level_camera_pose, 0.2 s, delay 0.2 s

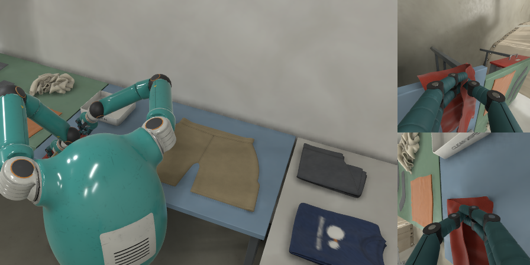R -442 1228 1602, -44 79 43, 77 58 -28, 0, tips 0 -4 146, 12 0 146, -12 4 148. L -522 1238 1390, -49 81 32, -77 -57 28, 0, tips 0 4 146, 12 -1 147, -12 -3 148. Base. Camera 2093, 5 60 80, 100 -9 0
R390807651456579543577558472000t500500500i500500500m500500500 L369809597451581532423443528000t500500500i500500500m500500500 B500500500

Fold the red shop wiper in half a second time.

R393810649453577544575561473000t500515492i500491495m500486493 L372813596449579533425440527000t500486493i500511494m500513493
